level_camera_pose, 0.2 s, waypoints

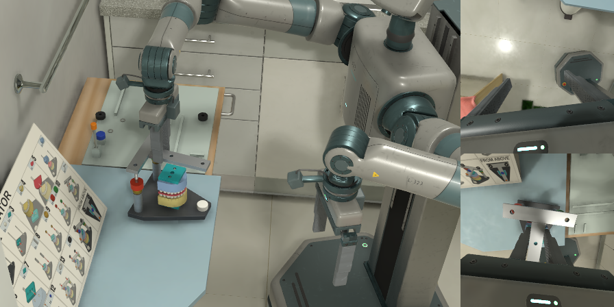R -133 1151 1338, 0 100 0, 31 0 95, 31. L 224 1066 953, 0 100 0, -19 0 98, 128. Base. Camera 1319, 2 65 76, 100 -3 0
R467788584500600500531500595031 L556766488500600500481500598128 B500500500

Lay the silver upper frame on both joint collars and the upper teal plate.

R467789584500600500531500595000
